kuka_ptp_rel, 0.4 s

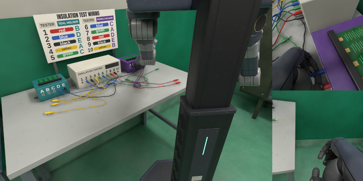R joints 67 29 -32 99 55 -97 -12, 443 -339 154, -4 40 -91, 100 9 0, 12, tips 17 28 106, 17 66 108, 6 43 74, -10 40 66, -21 39 59. L joints -12 52 0 37 -29 -91 148, 645 204 36, 48 1 -88, 55 -78 29, 1, tips 17 -35 106, 18 -56 109, 7 -46 62, -10 -44 55, -22 -43 50. Torso joints 662. Base. Camera -599 273 532, 87 -3 -50, -6 -100 -3

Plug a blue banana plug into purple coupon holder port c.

R: GRIP(12.1)
L: GRIP(9.3)
L: SET_thumb({thumb_x -2.5, thumb_y 25.3, thumb_z 11.9})
L: SET_index({index_x -5.6, index_y -27.3, index_z 11.0})
L: SET_middle({middle_x 0.0, middle_y 2.3, middle_z 11.9})
L: SET_ring({ring_x 0.3, ring_y 3.1, ring_z 9.3})
L: SET_little({little_x 0.5, little_y 2.9, little_z 6.9})
SET_base({forward -0.3, left -0.2, turn_left -0.03})
